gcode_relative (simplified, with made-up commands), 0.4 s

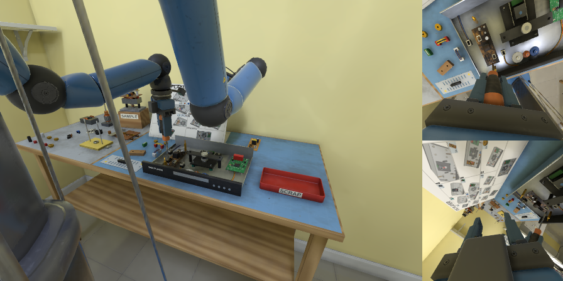R 516 -402 242, 59 54 -60, -75 8 -66, 50. L 409 -194 162, 0 0 -100, -92 -38 0, 30. Base. Camera -269 -182 436, 87 -24 -43, -26 -97 1

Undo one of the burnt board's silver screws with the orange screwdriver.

T2 G91 G1 X0.1 Y-0.1 Z2.1 A0.0 B-0.3 C1.8 S0.1
